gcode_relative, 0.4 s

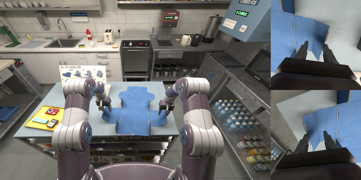R 495 -212 959, 1 6 -100, 9 99 6, 51. L 530 224 960, 1 -6 -100, 7 100 -5, 51. Base. Head 0 43. Camera 23 0 1650, 73 0 -69, 0 -100 0

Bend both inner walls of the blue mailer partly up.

T1 G91 G1 X1.7 Y15.7 Z9.9 A0.0 B0.0 C0.0 S50.1
T2 G91 G1 X-1.1 Y-15.5 Z9.3 A0.0 B0.0 C0.0 S49.7
